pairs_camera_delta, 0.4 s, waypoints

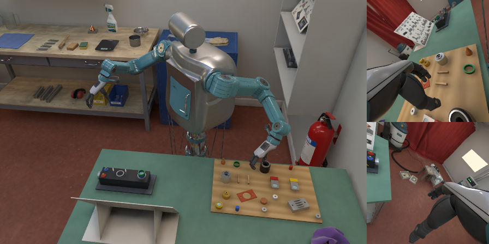R -489 -113 1772, 1 77 64, -83 37 -43, 96, tips 15 -12 123, 21 106 124, 4 106 125. L 387 213 1569, 1 77 63, 80 -38 45, 59, tips 15 -10 124, 24 -84 125, 6 -84 125. Base. Camera 1283, -1 -77 -64

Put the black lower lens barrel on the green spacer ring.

R: position x=+0 y=+0 z=+0 | L: position x=+61 y=-23 z=+46 rotation rx=+0.3 ry=+6.0 rz=+4.6 grip=+1 thumb thumb_x=+0 thumb_y=+0 thumb_z=+0 index index_x=+0 index_y=+0 index_z=+0 middle middle_x=+0 middle_y=+0 middle_z=+0 | base forward=+0 left=+0 turn_left=+0.0
